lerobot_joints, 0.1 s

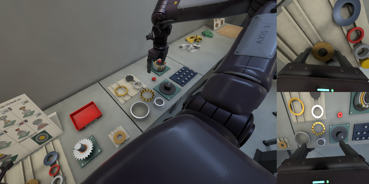R joints -12 125 2 103 -69 30 113, 416 -462 282, 0 0 -100, 0 -100 0, 110. L joints 93 71 -124 103 -59 -6 83, 395 377 30, 0 0 -100, -60 -80 0, 90. Torso joints 828. Base. Camera 111 -50 672, 46 -41 -79, -66 -75 0
{"right_j1.pos": -12.0, "right_j2.pos": 125.0, "right_j3.pos": 1.8, "right_j4.pos": 103.3, "right_j5.pos": -69.1, "right_j6.pos": 30.4, "right_j7.pos": 113.4, "right_grip.pos": 100, "left_j1.pos": 92.5, "left_j2.pos": 71.1, "left_j3.pos": -124.0, "left_j4.pos": 103.3, "left_j5.pos": -58.9, "left_j6.pos": -6.1, "left_j7.pos": 83.2, "left_grip.pos": 82, "t1.pos": 828.4, "forward.pos": 0.0, "left.pos": 0.0, "turn_left.pos": 0.0}

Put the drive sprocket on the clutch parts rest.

{"right_j1.pos": -11.9, "right_j2.pos": 125.0, "right_j3.pos": 1.8, "right_j4.pos": 103.3, "right_j5.pos": -69.1, "right_j6.pos": 30.3, "right_j7.pos": 113.4, "right_grip.pos": 100, "left_j1.pos": 92.9, "left_j2.pos": 71.5, "left_j3.pos": -123.8, "left_j4.pos": 103.7, "left_j5.pos": -59.4, "left_j6.pos": -6.1, "left_j7.pos": 83.2, "left_grip.pos": 82, "t1.pos": 828.5, "forward.pos": -0.1, "left.pos": 0.0, "turn_left.pos": 0.0}
